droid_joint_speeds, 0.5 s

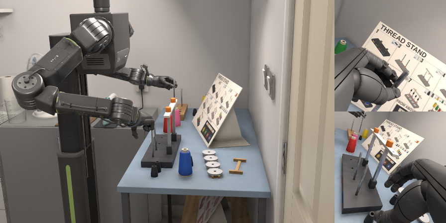R joints -49 46 27 121 111 -65 -62, 246 -274 1034, -10 45 -89, 57 76 32, 40, tips 13 13 105, 20 65 106, 5 66 105, -8 34 55, -18 33 50. L joints -64 20 23 136 -27 3 136, 294 307 1090, 74 -61 -29, -64 -77 -1, 3, tips 12 -32 105, 20 -47 105, 5 -48 105, -9 -36 48, -18 -34 44. Torso joints 914. Base. Camera 522 -1547 1449, -14 96 -25, 99 13 -3

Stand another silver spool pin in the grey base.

[0.00, 0.00, 0.00, 0.00, 0.00, 0.00, 0.00, 0.50, 0.000, 0.000, 0.000, 0.000, 0.000, 0.000, 0.000, 0.000, 0.000, 0.000, 0.000, 0.000, 0.000, 0.000, 0.000, 0.09, 0.33, -0.55, 0.02, -0.38, 0.06, -0.01, 1.00, 0.000, 0.000, 0.000, 0.000, 0.000, 0.000, 0.000, 0.000, 0.000, 0.000, 0.000, 0.000, 0.000, 0.000, 0.000, 0.001, 0.000, 0.000, 0.000]
